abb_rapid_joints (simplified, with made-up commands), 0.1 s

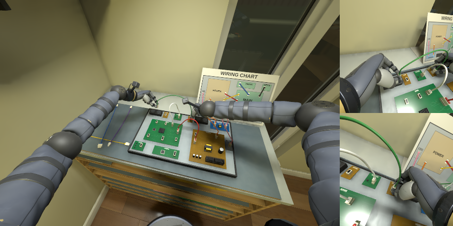R joints 81 43 -106 95 37 -53 106, 628 -193 70, 13 25 -96, 92 -40 2, 1, tips 16 36 124, 16 59 125, 6 45 63, -10 43 56, -22 41 51. L joints 63 14 -57 45 95 -49 2, 702 10 123, -23 -64 -73, -94 34 0, 2, tips 16 -34 124, 16 -58 126, 7 -44 66, -10 -42 59, -22 -41 53. Torso joints 793. Base. Camera 130 -8 626, 70 -8 -71, -11 -99 0
T_ROB_R: MoveAbsJ [80.6,43.3,-105.8,95.2,36.6,-53.1,105.7], v10, fine, tool0;
T_ROB_R: g_MoveTo 0.6;
T_ROB_R: Set_thumb [15.9,36.4,124.3];
T_ROB_R: Set_index [16.4,59.2,125.1];
T_ROB_R: Set_middle [6.4,44.9,62.9];
T_ROB_R: Set_ring [-10.3,42.6,55.7];
T_ROB_R: Set_little [-21.8,41.4,50.9];
T_ROB_L: MoveAbsJ [63.1,14.3,-56.8,45.4,95.3,-49.5,2.2], v10, fine, tool0;
T_ROB_L: g_MoveTo 1.7;
T_ROB_L: Set_thumb [15.5,-34.2,124.0];
T_ROB_L: Set_index [15.7,-57.8,126.4];
T_ROB_L: Set_middle [6.5,-44.0,65.6];
T_ROB_L: Set_ring [-10.1,-42.2,59.3];
T_ROB_L: Set_little [-21.5,-40.6,53.0];
Set_torso [792.6];
Set_base [0.0,0.0,0.0];

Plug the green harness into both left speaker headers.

T_ROB_R: MoveAbsJ [80.8,43.2,-106.1,94.3,38.6,-51.5,103.2], v40, fine, tool0;
T_ROB_R: g_MoveTo 0.0;
T_ROB_R: Set_thumb [17.9,52.4,119.2];
T_ROB_R: Set_index [18.4,44.2,120.1];
T_ROB_R: Set_middle [6.4,45.0,62.9];
T_ROB_R: Set_ring [-10.7,42.1,56.0];
T_ROB_R: Set_little [-21.4,41.3,51.0];
T_ROB_L: MoveAbsJ [63.1,14.1,-56.7,45.1,95.3,-49.5,2.0], v20, fine, tool0;
T_ROB_L: g_MoveTo 0.0;
T_ROB_L: Set_thumb [16.4,-40.8,122.0];
T_ROB_L: Set_index [16.6,-50.8,124.3];
T_ROB_L: Set_middle [6.5,-44.0,65.7];
T_ROB_L: Set_ring [-10.1,-42.3,59.4];
T_ROB_L: Set_little [-21.2,-40.6,53.0];
